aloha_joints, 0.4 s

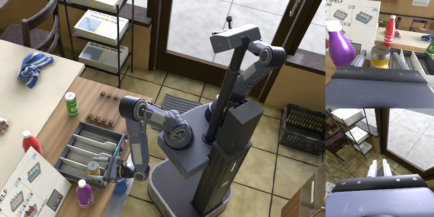R joints 37 -22 16 127 14 14 148, 415 -351 1079, 81 -13 -57, -16 -99 0, 16. L joints 82 21 -39 128 116 93 25, 85 626 948, 66 73 -17, 74 -67 0, 79. Torso joints 455. Base. Camera -653 895 2383, 47 -40 -79, -57 -82 8
[1.428, 0.365, -0.686, 2.226, 2.033, 1.625, 0.434, 0.72, 0.638, -0.381, 0.271, 2.210, 0.244, 0.253, 2.590, 0.15, 0.455, 0.000, 0.000, 0.000]

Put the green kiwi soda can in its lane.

[1.440, 0.359, -0.695, 2.234, 2.016, 1.639, 0.433, 0.84, 0.637, -0.382, 0.271, 2.210, 0.244, 0.253, 2.590, 0.15, 0.455, 0.000, 0.000, -0.001]
